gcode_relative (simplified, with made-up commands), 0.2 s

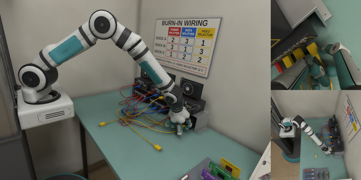R 662 -337 824, 48 0 -88, -88 0 -48, 39, tips 0 28 99, 15 -2 144, 16 22 108, -16 22 108, -16 -2 145. Base. Camera 16 -758 1305, 56 75 -36, 81 -58 6

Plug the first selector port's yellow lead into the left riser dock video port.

G91 G1 X0.7 Y-0.3 Z-0.7 A0.0 B0.0 C0.0 S38.4
